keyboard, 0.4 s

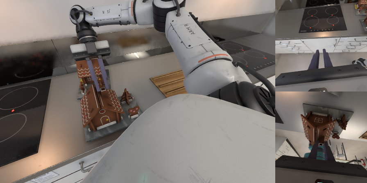R -138 289 342, 24 81 -54, 91 0 41, 22. L -496 213 -250, -33 79 52, 85 1 52, 17. Base. Head -57 42. Camera 458, 0 67 74, 100 0 0

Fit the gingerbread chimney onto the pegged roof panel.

R> l1 z14
